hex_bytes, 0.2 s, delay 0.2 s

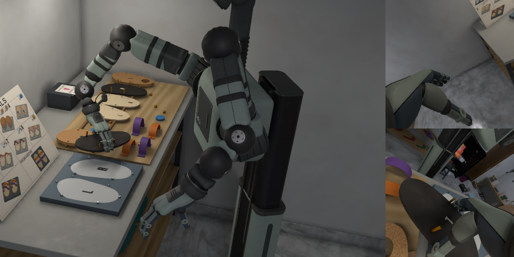R -246 966 1613, 1 100 4, 66 2 -76, 81, tips 13 -16 100, 18 94 101, 4 94 103, -10 100 96. L 6 754 907, 0 100 1, 97 -1 25, 81, tips 13 10 103, 18 -89 104, 3 -90 105, -11 -90 102. Base. Camera 1051, 4 48 88, 100 -9 0

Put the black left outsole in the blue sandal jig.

6C19C98327E180DA4800080581E8037F77EC8078017ED80D800800800800800800800800800000800800800800800800800800800800800800800800800
